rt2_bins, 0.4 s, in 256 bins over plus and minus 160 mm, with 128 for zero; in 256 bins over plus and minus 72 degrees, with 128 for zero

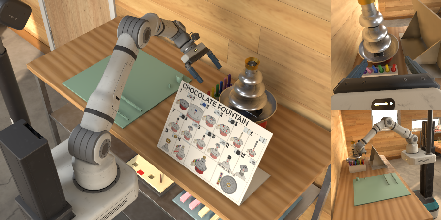R 687 28 210, 4 -83 -56, -100 -4 -1, 110. Base. Camera -453 -906 1384, 50 53 -68, 71 -71 -3

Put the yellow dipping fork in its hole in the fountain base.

1 128 128 128 128 128 128 0 128 128 128
